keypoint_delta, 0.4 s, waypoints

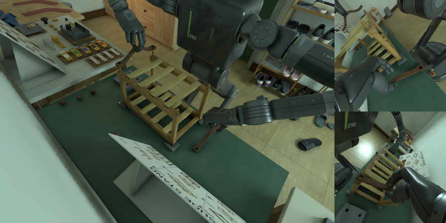R -101 359 658, 1 100 0, 72 0 -69, 12, tips 14 33 124, 23 60 125, 6 60 126, -10 43 56, -22 42 51. L 228 557 414, 0 100 0, 71 0 -70, 29, tips 15 -25 124, 24 -69 126, 6 -69 125, -10 -40 66, -21 -39 60. Base. Camera 635, 5 75 66, 100 -7 0

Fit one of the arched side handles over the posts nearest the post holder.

R503504505506501485488501501t501509498i500496499m500495498r500500500l500500500 L500500500503500497497500503t500500500i500499500m500499500r499500500l500500500 B500500500
